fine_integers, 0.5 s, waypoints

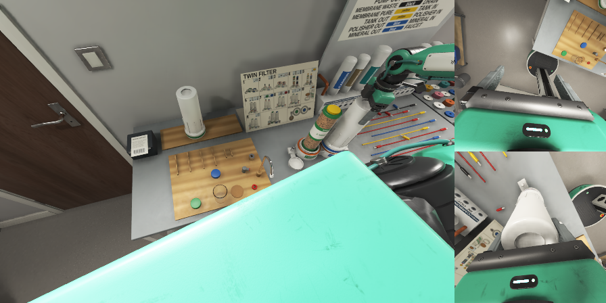R 344 -724 261, 1 0 -100, -80 60 -1, 89. L 402 296 549, 0 0 -100, 0 -100 0, 110. Base. Head -25 57. Camera 116 -34 750, 49 -23 -84, -43 -90 0
34387,-72388,26108,-13965,28003,-74,8913,40250,29635,54928,-31401,-19,14,11000,0,0,0,-4443,9895

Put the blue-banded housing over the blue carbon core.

34706,-71841,25971,-1650,31343,-445,7928,40288,29743,54893,-31404,-20,19,11000,-5,0,-2,-4426,9881
